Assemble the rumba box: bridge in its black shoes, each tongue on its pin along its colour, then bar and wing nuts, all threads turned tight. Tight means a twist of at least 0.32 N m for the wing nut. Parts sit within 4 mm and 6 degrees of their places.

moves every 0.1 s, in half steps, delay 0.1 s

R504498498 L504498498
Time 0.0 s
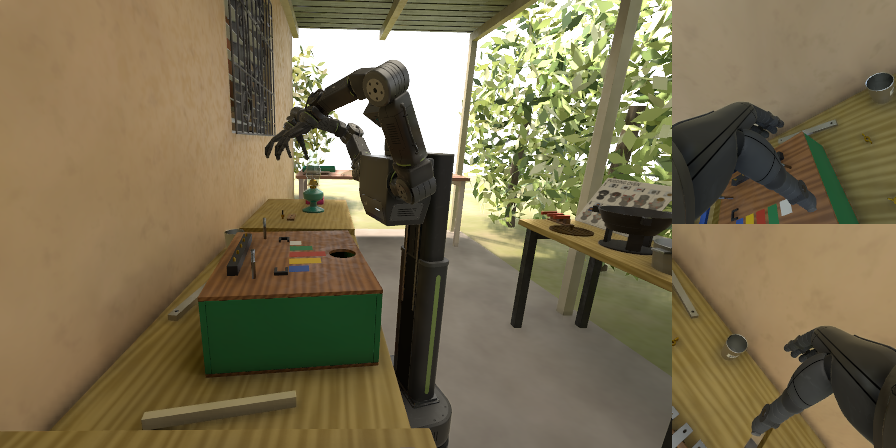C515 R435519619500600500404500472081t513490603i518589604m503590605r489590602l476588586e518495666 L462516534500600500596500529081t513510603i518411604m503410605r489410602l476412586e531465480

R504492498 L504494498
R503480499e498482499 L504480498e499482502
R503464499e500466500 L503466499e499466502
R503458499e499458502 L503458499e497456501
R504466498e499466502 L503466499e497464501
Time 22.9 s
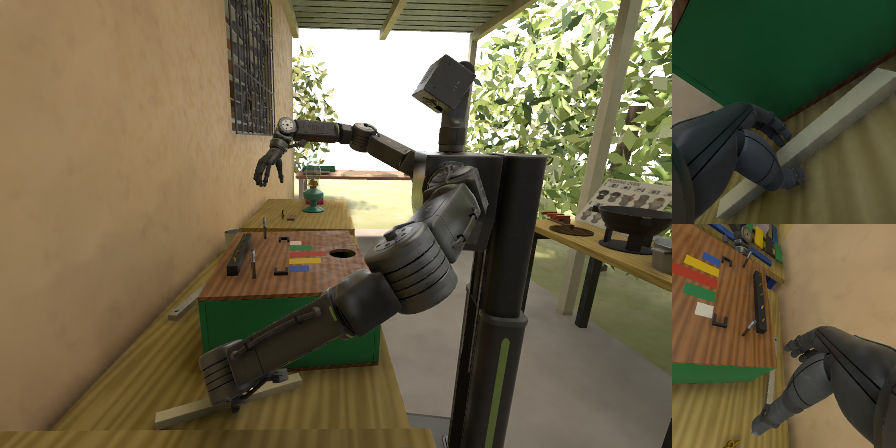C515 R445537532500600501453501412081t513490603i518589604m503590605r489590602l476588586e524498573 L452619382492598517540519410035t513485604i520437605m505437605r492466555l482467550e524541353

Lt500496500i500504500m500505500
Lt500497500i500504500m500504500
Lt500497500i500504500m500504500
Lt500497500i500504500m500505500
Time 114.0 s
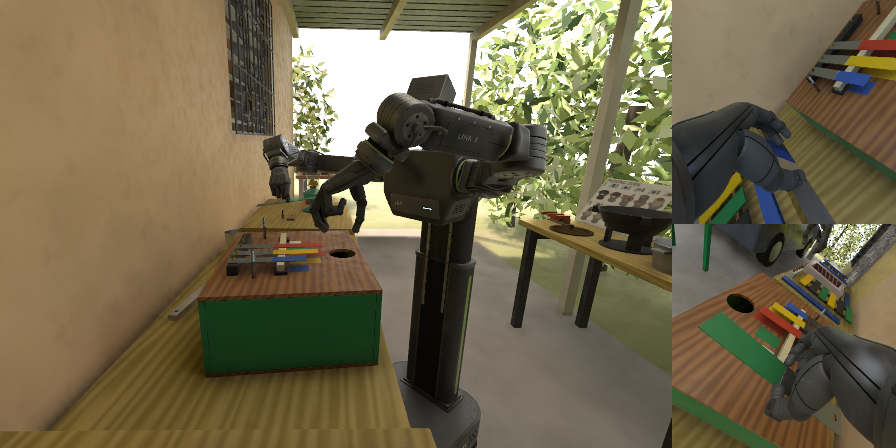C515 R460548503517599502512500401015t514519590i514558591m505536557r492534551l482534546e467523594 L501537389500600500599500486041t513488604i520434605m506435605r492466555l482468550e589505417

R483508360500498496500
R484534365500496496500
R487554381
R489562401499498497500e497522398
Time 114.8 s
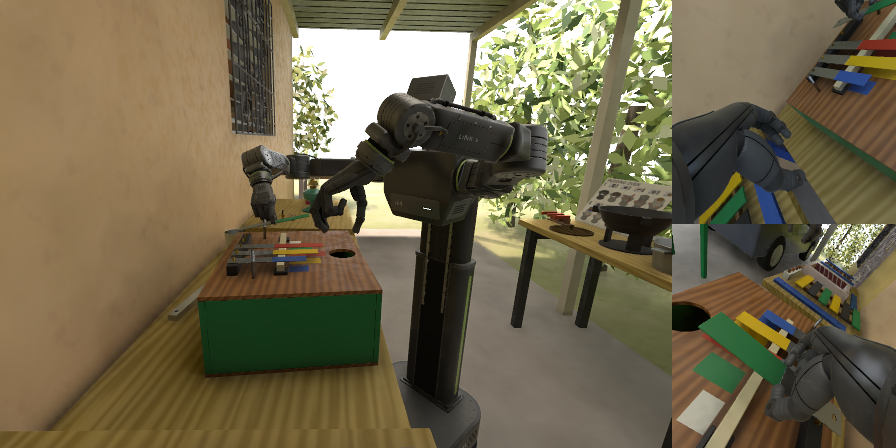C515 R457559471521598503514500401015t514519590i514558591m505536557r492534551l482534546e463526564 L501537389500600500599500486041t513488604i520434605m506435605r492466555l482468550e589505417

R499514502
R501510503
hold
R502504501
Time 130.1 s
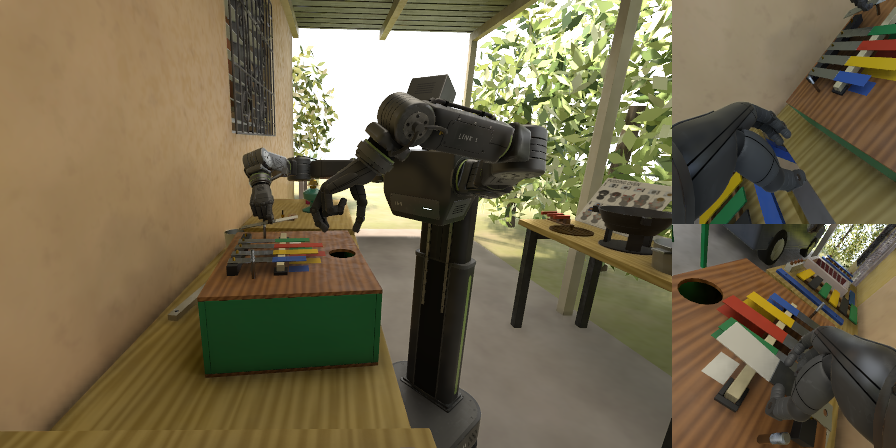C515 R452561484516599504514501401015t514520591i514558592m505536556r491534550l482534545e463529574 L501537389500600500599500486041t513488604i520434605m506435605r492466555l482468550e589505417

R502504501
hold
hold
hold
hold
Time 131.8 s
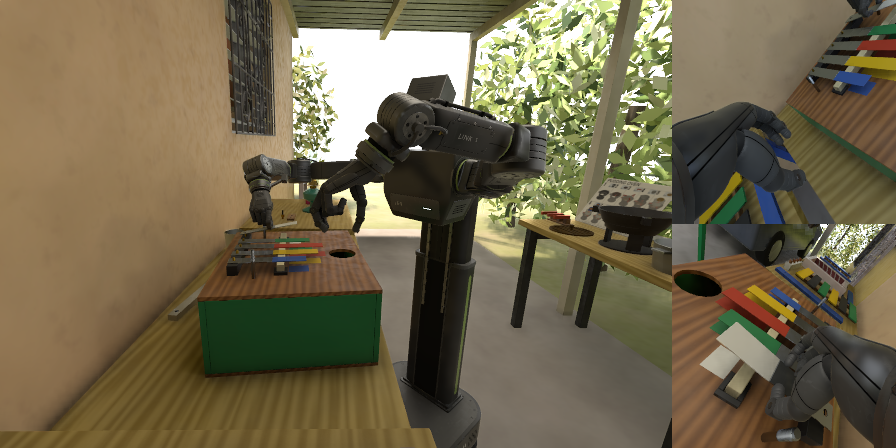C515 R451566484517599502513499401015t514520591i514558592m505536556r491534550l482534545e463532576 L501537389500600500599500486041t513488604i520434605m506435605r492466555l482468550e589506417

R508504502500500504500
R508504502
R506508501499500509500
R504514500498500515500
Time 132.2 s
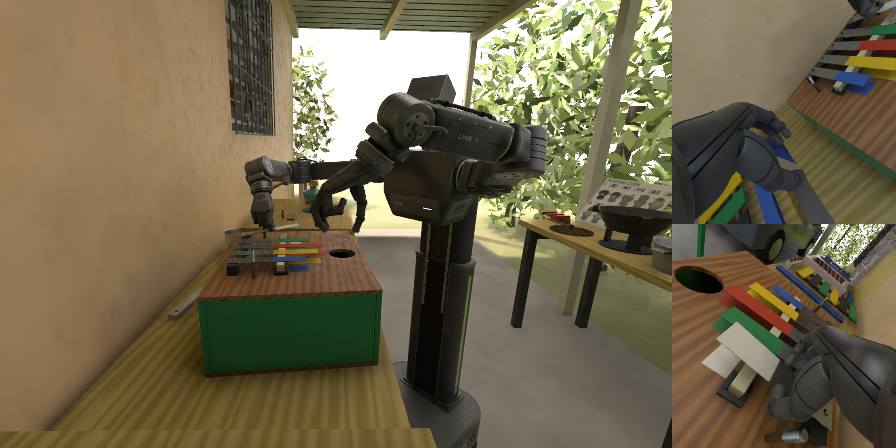C515 R452567484515599501513499401015t514520591i514558592m505536556r491534550l482534545e463532576 L501537389500600500599500486041t513488604i520434605m506435605r492466555l482468550e589506417

R503518502498500520500
R503518502498500520500e501496510
R503512502496500514500
R503506502498500508500
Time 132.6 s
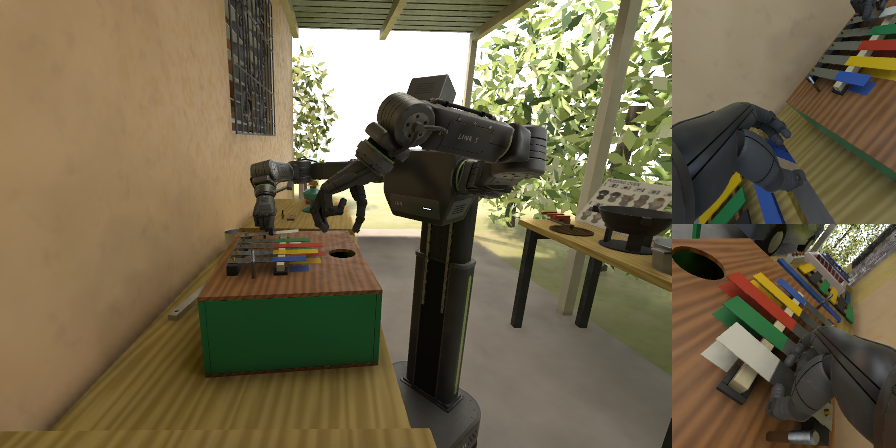C515 R452570484504600500513500401015t514520591i514558592m505536556r491534550l482534545e464532578 L501537389500600500599500486041t513488604i520434605m506435605r492466555l482468550e589506417

hold
hold
hold
Rt500502499i501496499
R502498501t500501500i500499500
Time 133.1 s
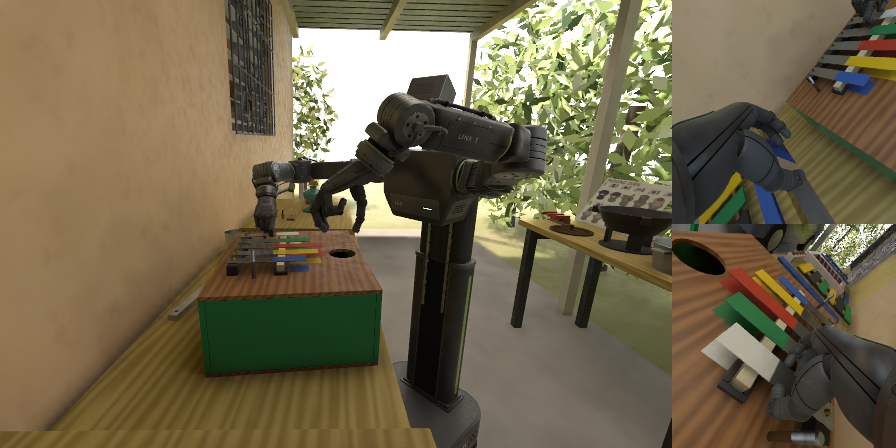C515 R452571484503600500513499401015t514520591i514558592m505536556r491534550l482534545e464532579 L501537389500600500599500486041t513488604i520434605m506435605r492466555l482468550e589506417

Rt500499500i500501500
Rt500498500
Rt500497500i500502500
Rt499496500i499505500m500500501r500500501l500500501
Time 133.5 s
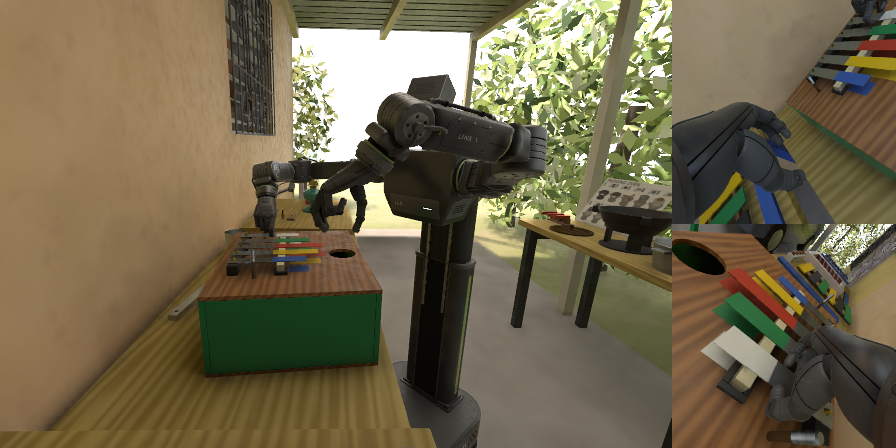C515 R452571484503600500513499401017t514518591i514559592m505536556r491534550l482534545e464532579 L501537389500600500599500486041t513488604i520434605m506435605r492466555l482468550e589506417

Rt499495500i499506500m500500503r500500502l500499502
Rt500497500m500500505l501499502
Rr500500502l501499502
Rm500500503r500500502l501499502
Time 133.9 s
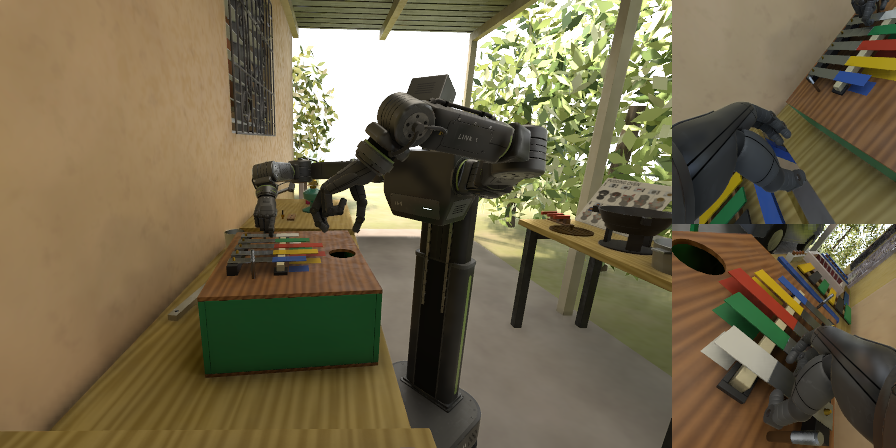C515 R452571484503600500513499401024t513514591i513564592m505536561r491534552l482533548e464532579 L501537389500600500599500486041t513488604i520434605m506435605r492466555l482468550e589506417

hold
R502488501r500500502l500500501
R502474501
R502446501501500503500l500501501
R503424502r500500501
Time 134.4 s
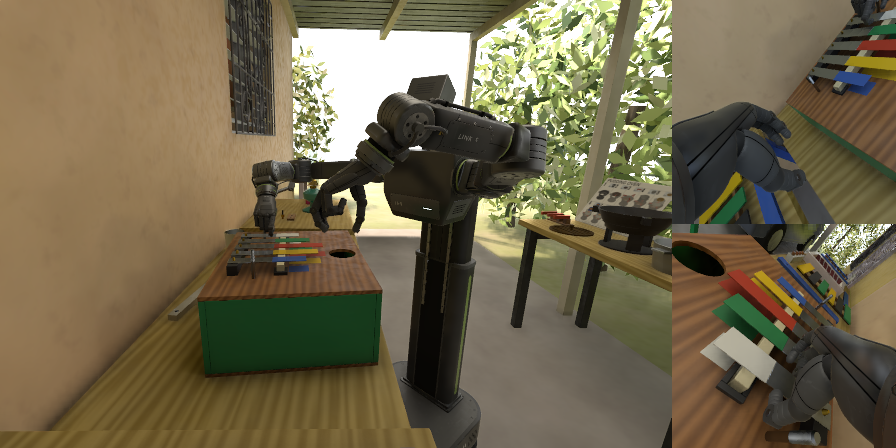C515 R452568484503600500513499401024t513514591i513565592m505536562r492534555l482532549e464531579 L501537389500600500599500486041t513488604i520434605m506435605r492466555l482468550e589506417

R503408502501500503500
R503404502501500503500
R502420501
R503440499
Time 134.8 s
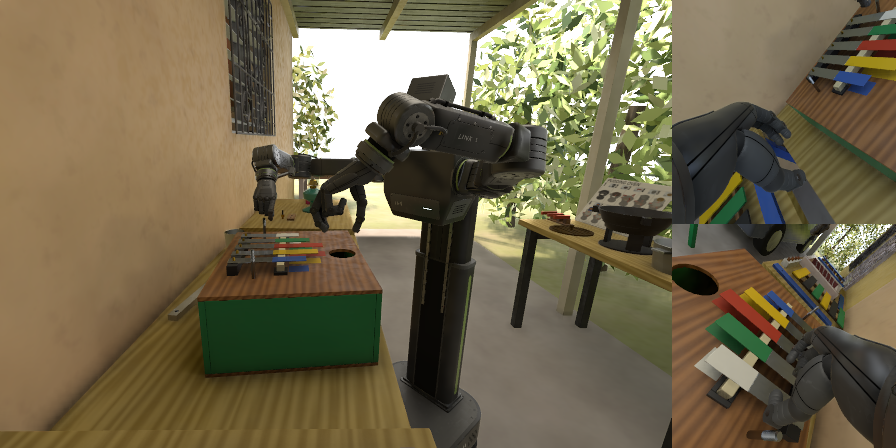C515 R452554484501600500513500401024t513514591i513565592m505536562r492534555l482533550e463526577 L501537389500600500599500486041t513488604i520434605m506435605r492466555l482468550e589506417

R503466502
R503482502499500502500
hold
hold
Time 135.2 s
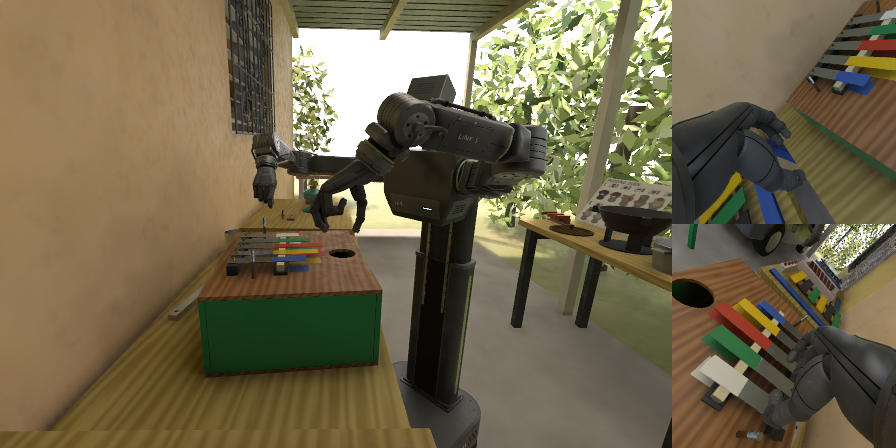C515 R452549484501600500513500401024t513514591i513565592m505536562r492534555l482533550e463524576 L501537389500600500599500486041t513488604i520434605m506435605r492466555l482468550e589506417

hold
R502498501
R502492501e500486496 L503492502e495492501
R502478501e500472496 L503478502e495478501
R502460501e499456497 L503460502e495462501
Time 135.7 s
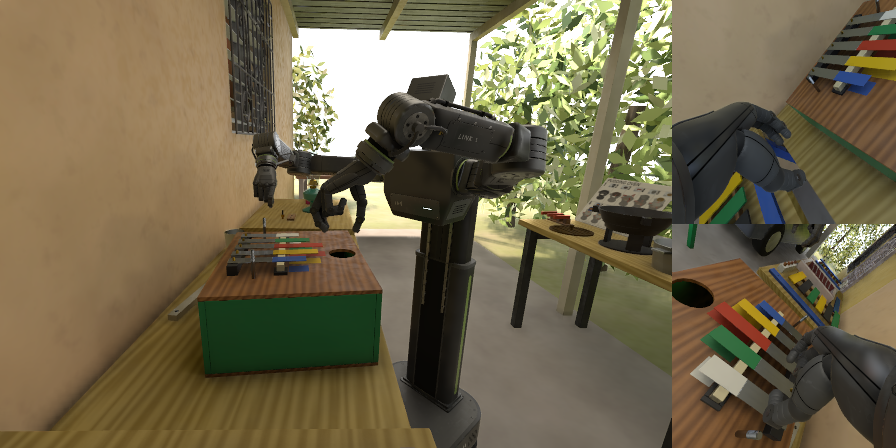C515 R452548484500600500514500401024t513514591i513565592m505536562r492534555l482533550e463522577 L501536389500600501599500486041t513488604i520434605m506435605r492466555l482468550e589504417

R503444502e500448496 L503444502e494450503
R503434502e500442493 L503434502e491444504
R502436501e500444493 L502436504e491444504
R502440501e500446493 L501440503e492446502
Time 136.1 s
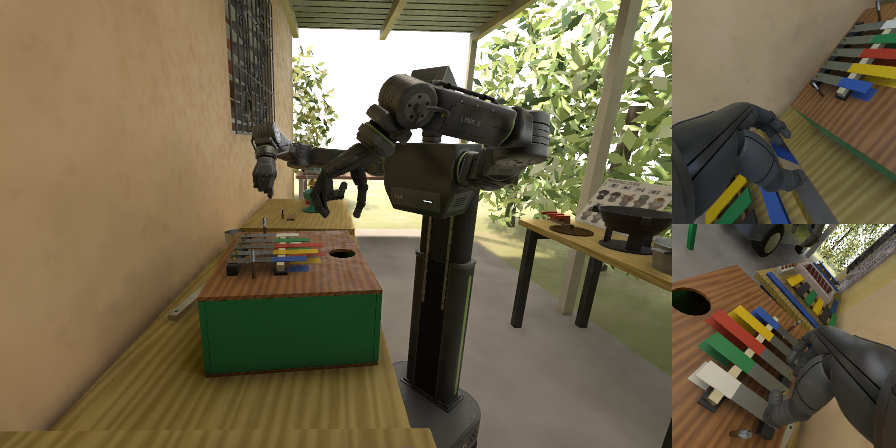C515 R452541484500600500513500401024t513514591i513565592m505536562r492534555l482533550e463516577 L501529389500600500599500486041t513488604i520434605m506435605r492466555l482468550e589498417

R502442501e499446495 L502442501e493446500
R502440501e500442496 L502440501e495444501
R503438502e500440496 L503438502e495442501
R503440502e500442496 L503438502e495442501
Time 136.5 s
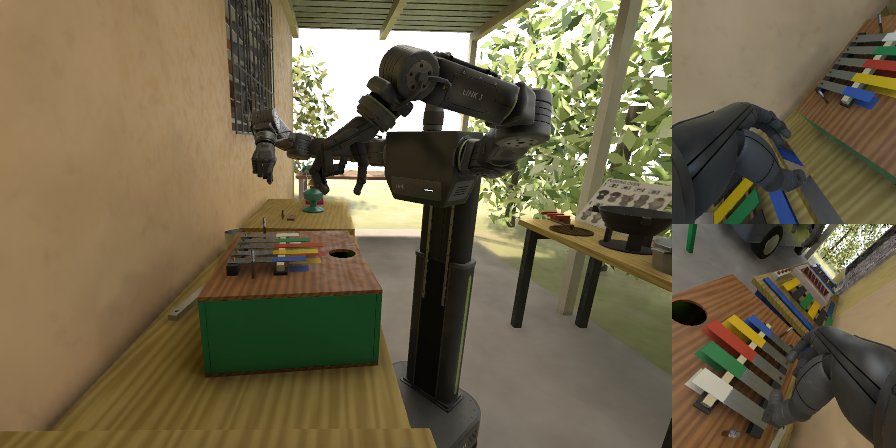C515 R452529484500600500513500401024t513514591i513565592m505536562r492534555l482533550e463504576 L501518389500600500599500486041t513488604i520434605m506435605r492466555l482468550e589486418

R502440504e500442496 L503440502e495444501
R501448503e499444497 L503448502e496446500
R502460501e499454497 L503462502e497456498
R502478501 L503478502
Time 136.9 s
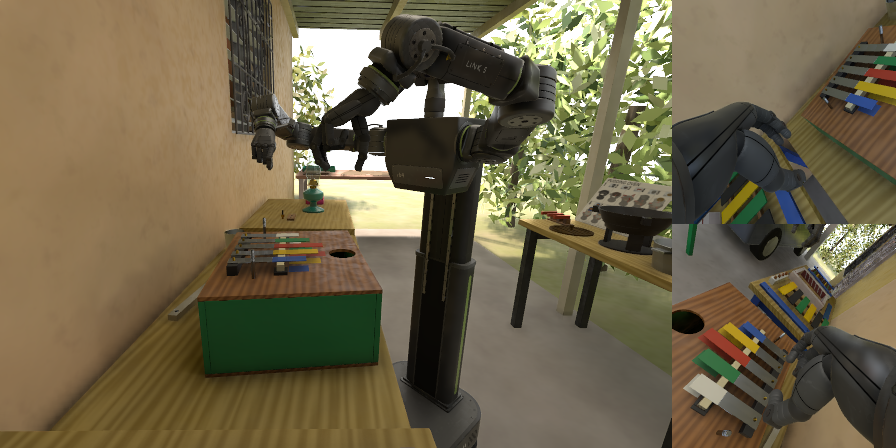C515 R452520484500600500513500401024t513514591i513565592m505536562r492534555l482533550e463495577 L501509389500600500599500486041t513488604i520434605m506435605r492466555l482468550e589477417

hold
hold
hold
B501501501
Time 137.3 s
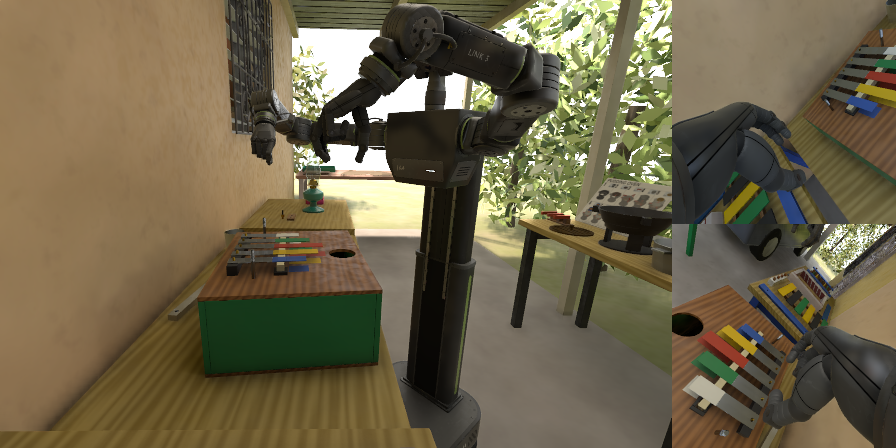C515 R452519484500600500513500401024t513514591i513565592m505536562r492534555l482533550e463493577 L501507389500600500599500486041t513488604i520434605m506435605r492466555l482468550e589475417

B507504505
B517509513
L500502496 B528515522
B536520528
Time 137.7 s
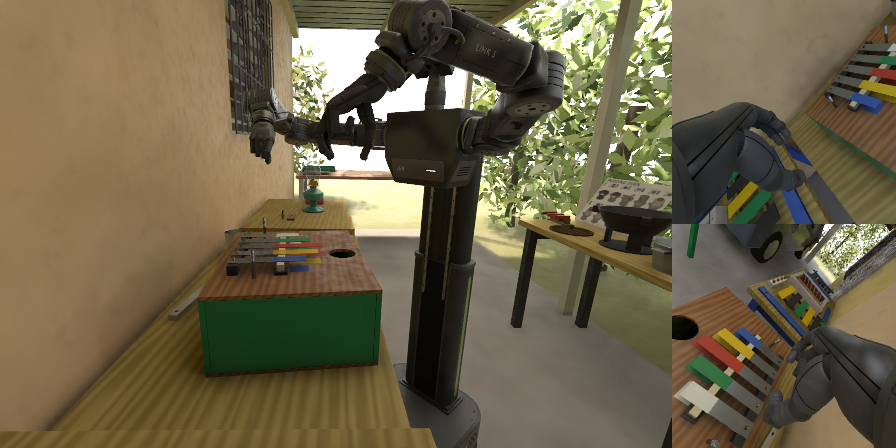C515 R452518474500600499517499401024t513514591i513565592m505536562r492534555l482533550e460493565 L505506381500600500599500489041t513488604i520434605m506435605r492466555l482468550e591476410

B542524533
B545526535
B544525534
B539522530
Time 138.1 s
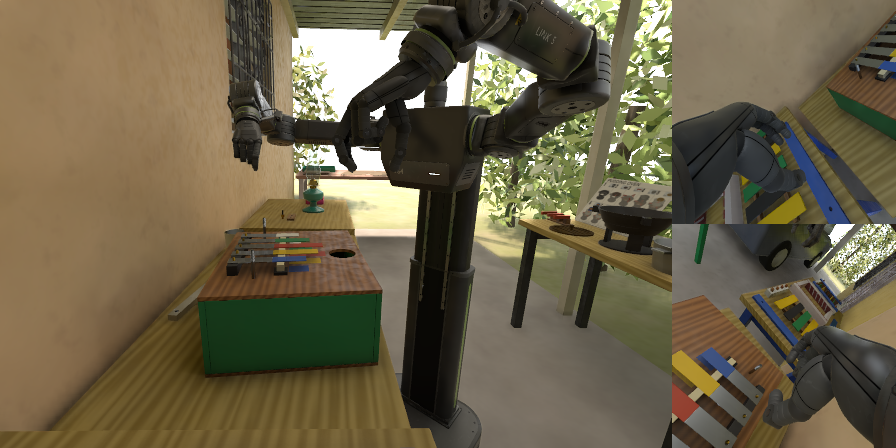C515 R452519442500600500526500403024t513514591i513565592m505536562r492534555l482533550e453493540 L512508354500600501600500498041t513488604i520434605m506435605r492466555l482468550e595476396

B531517525
B522512518
B511506509
hold
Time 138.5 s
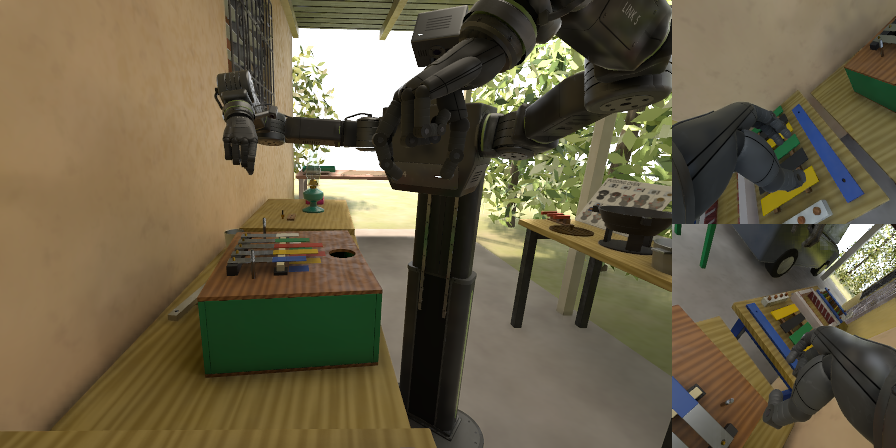C515 R455519420500600500532500405024t513514591i513565592m505536562r492534555l482533550e448493516 L521507336500600501600500505041t513488604i520434605m506435605r492466555l482468550e602475382

hold
hold
hold
hold
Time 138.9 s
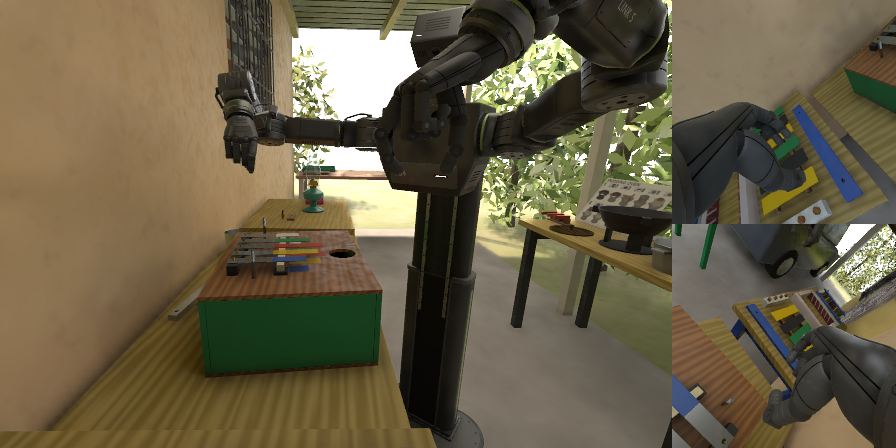C515 R454518422500600499532499405024t513514591i513565592m505536562r492534555l482533550e448493514 L521506338500600500600500505041t513488604i520434605m506435605r492466555l482468550e602475381

hold
hold
hold
hold
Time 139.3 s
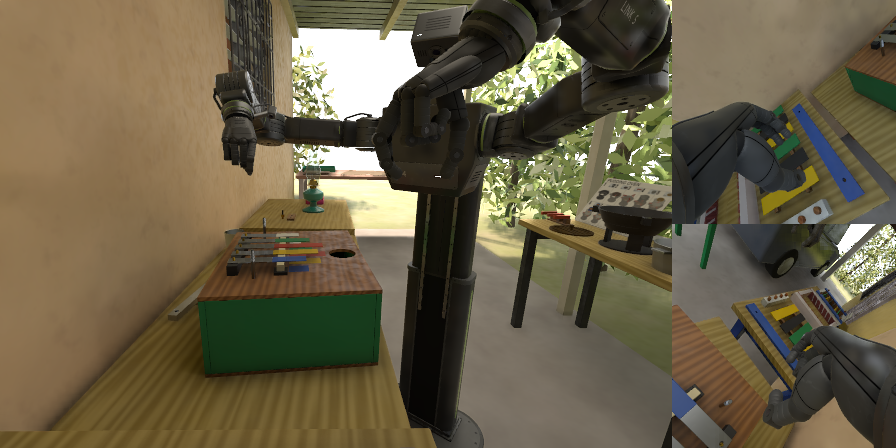C515 R454519420500600500532500405024t513514591i513565592m505536562r492534555l482533550e448493514 L521507337500600501600500505041t513488604i520434605m506435605r492466555l482468550e602475381

hold
hold
hold
Ri500501500
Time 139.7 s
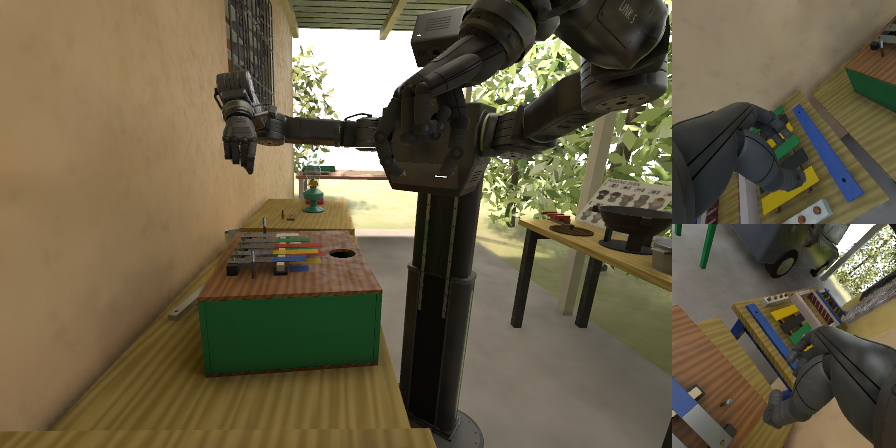C515 R454519421500600500532500405024t513514591i513565592m505536562r492534555l482533550e448493514 L521507337500600500600500505041t513488604i520434605m506435605r492466555l482468550e602475381

Rt500498504i500504505m500500506r500499502
Rt501491511i501512512m499505522r500497513l501497506
Rt502482513i502519512m498527538r498513537l500503526
Rt500479508i504518506m498547535r498546544l497526540
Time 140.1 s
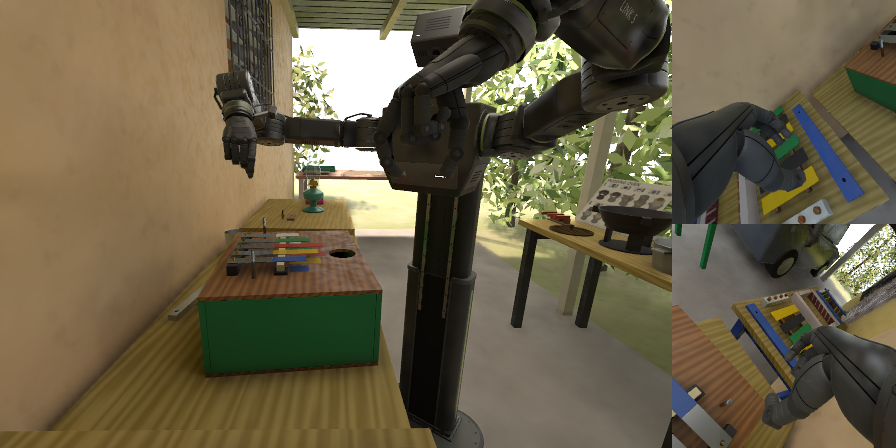C515 R454518421500600500532500405043t514505602i514579604m504542586r492532572l483530560e448493514 L521507337500600500600500505041t513488604i520434605m506435605r492466555l482468550e602475381

Ri504510501m499543520r498557530l493552529
Rt498493499i503504500m500529505r500537510l492550510
Rm500513499r500517499l498529496
Rr500508499
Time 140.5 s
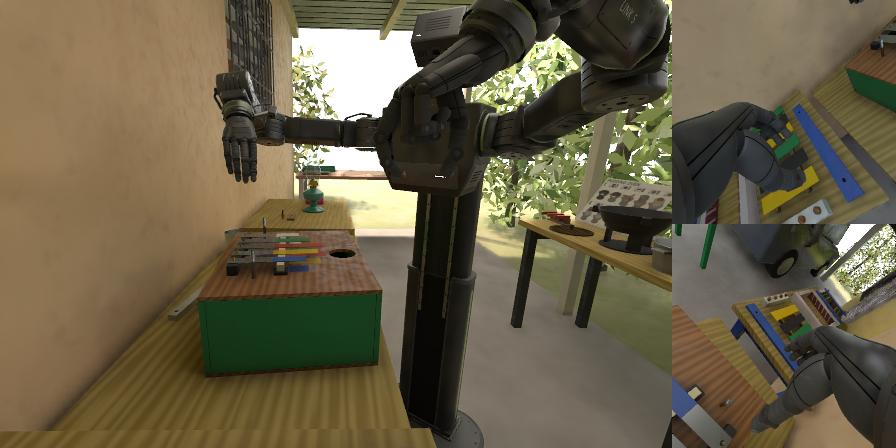C515 R454519420500600500532500405081t513490603i518588604m503587606r490584603l475583588e448493514 L521507337500600500600500505041t513488604i520434605m506435605r492466555l482468550e602475381

Rr500506499l501505497
R500498504500502500500t500505501i500491501m501494500r500495499l500498501 L500500507500502500500
R497498510500506500500t500510501i500485501m501488500r500489499l500493503 L494506515500504500500
R486498520502514501500t500513501i500486501m500487501r500489500 L483516529500510500500
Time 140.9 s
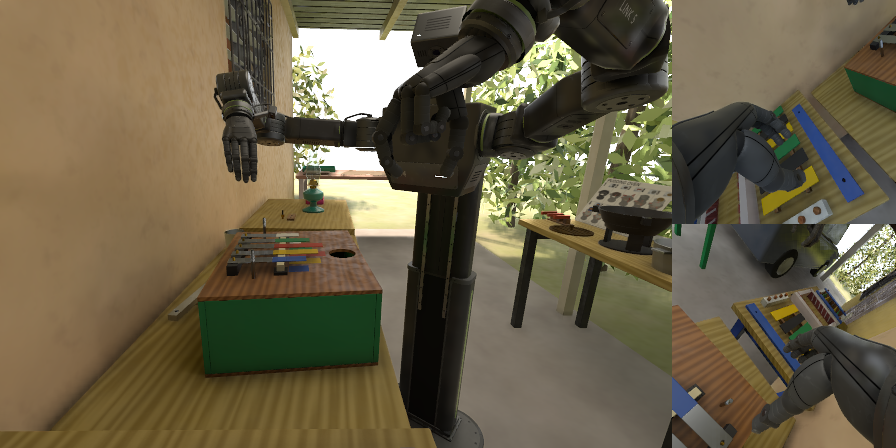C515 R454518421500600500531500405074t513495604i518580605m504583605r490582602l477583588e448493514 L520507338500600501600500504041t513488604i520434605m506435605r492466555l482468550e602475381

R475498534502524501500t500512500i500488500m500488500r500489500l500495503 L467526548500516500500
R465502547503534499500t500511500i500495500m500488500r500488500l500493502 L451538571500524500500
R456506558504542500500t500510500i500495500m500494500r500490500l500490502 L437548591500530500500
R452514562504546500500t500505500i500496500m500495500r500495500 L428556602500536500500e460520502
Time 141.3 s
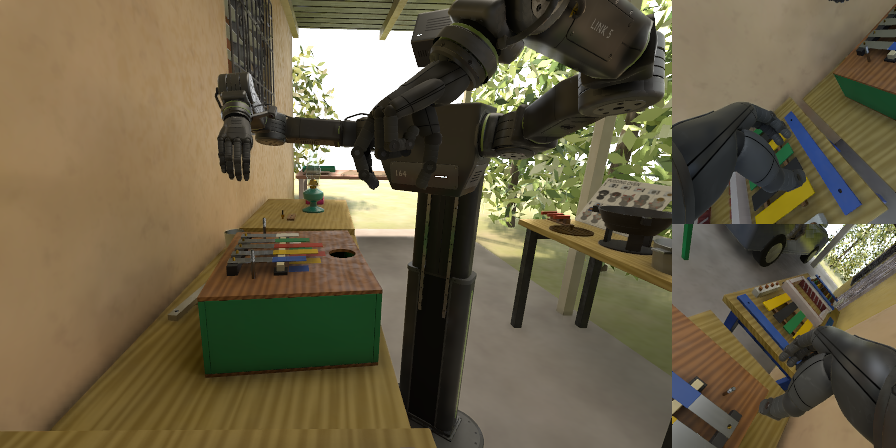C515 R449519427500600501515501401048t513509605i518570605m504569605r490568602l477573591e448493521 L513513347500600500600500493041t513488604i520434605m506435605r492466555l482468550e600478381

R448526564505550499500t500504500m500497500r500498500l500495500 L422558608499538502500
R448538564505550499500m500498500r500499500 L422560608499538502500
R447550566505550499500t500501500m500499500 L421560609500538500500
R448560564505550499500t500502500i500498500m500499500 L421560609502538501500e427532513
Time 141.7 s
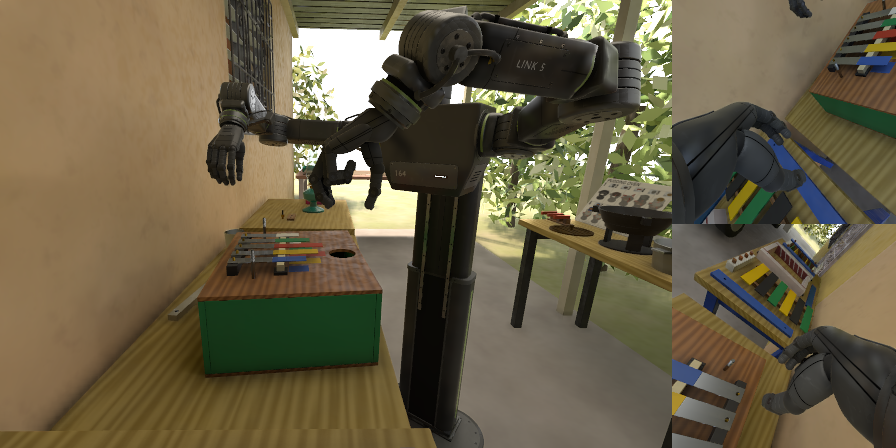C515 R441523436501600504490504401041t513513605i518566605m504566605r490567602l477568592e448494529 L502522362500600500597500474041t513488604i520434605m506435605r492466555l482468550e594480381

R448570564504550498500t499500500i500499500 L421560609502538501500e420534518
R448580564505550496500 L427556603501536503500e421532520
R449586567505550496500 L435550594499532502500e424534522
R449590567505550496500 L449540574499526502500e436526522
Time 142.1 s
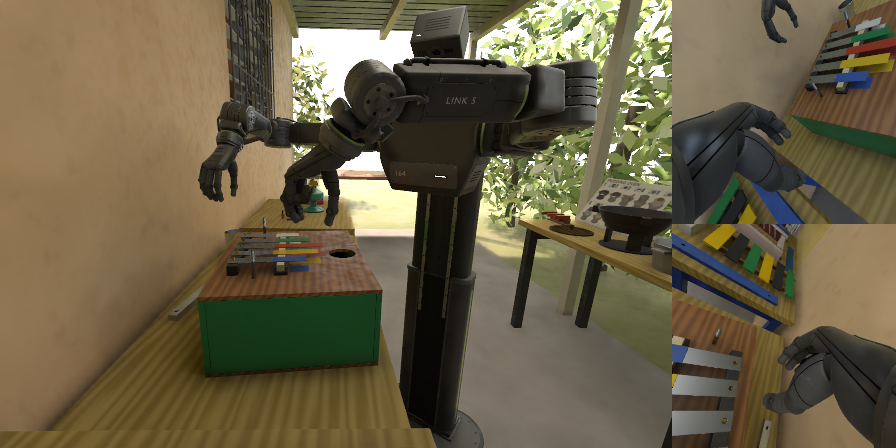C515 R431537448505600506460507409040t512513605i518565605m504566605r490566602l477568592e451497541 L487532381500600500588500452041t513488604i520434605m506435605r492466555l482468550e579486384

R450592565504550498500 L466530554500520500500
R450592565504550498500 L481520533
R451592564504550498500 L494510518502506501500
R450592565505550496500
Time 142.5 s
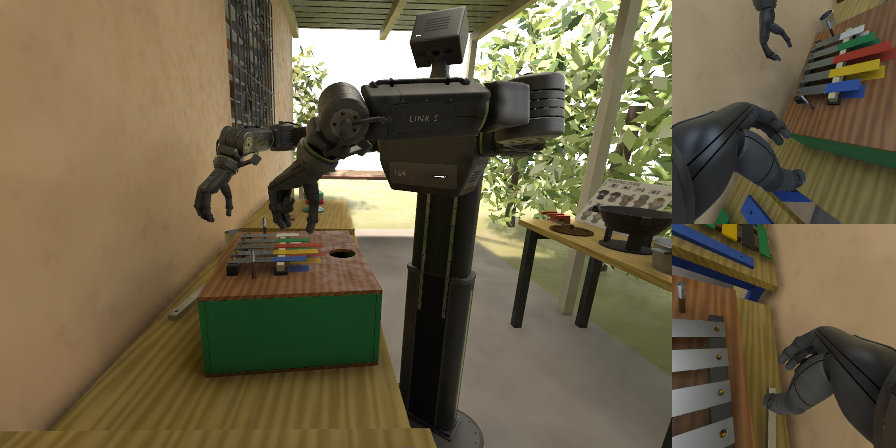C515 R423550457509599506439510422040t512513605i518565605m504566605r490566602l477568592e452499546 L482536388500600500584500445041t513488604i520434605m506435605r492466555l482468550e574489386

R448592564505550496500
R448592564505550496500
R448592564504550498500
R449592567504550498500
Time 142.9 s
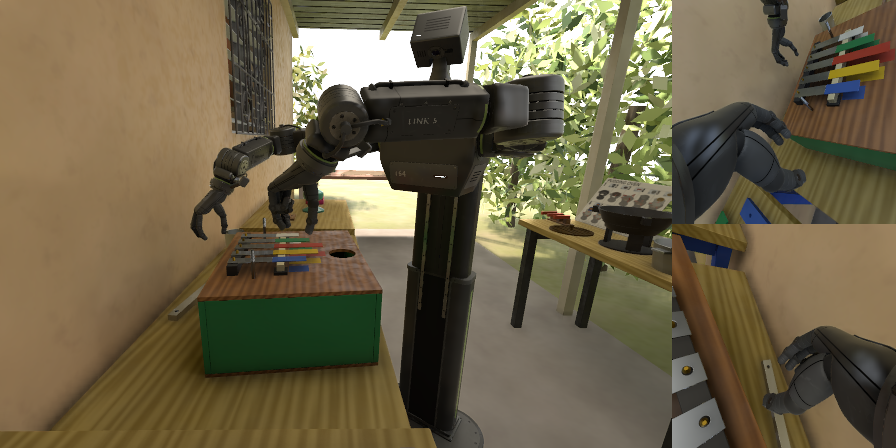C515 R414568469514599505418514445040t512513605i518565605m504566605r490566602l477568592e454503549 L482537388500600500583500445041t513488604i520434605m506435605r492466555l482468550e573489386

R449592567504550498500e497516489
R450592565504550498500e495520481
R450590565504550498500e491522472
R450590565504550498500
